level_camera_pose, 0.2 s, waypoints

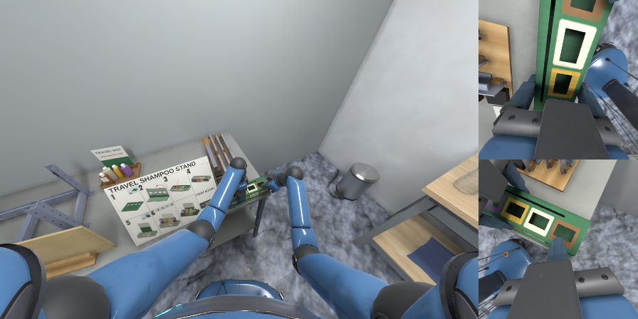R 137 740 483, -46 84 28, 52 0 86, 0. L 0 764 460, 2 100 -2, 41 -3 -91, 81. Base. Camera 1601, 0 73 68, 100 0 0
R534685371454584528552500586000 L500691365502600498541497409081 B500500500

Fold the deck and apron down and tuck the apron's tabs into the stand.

R535686371455585528553500585000 L500692365502600497541496409071
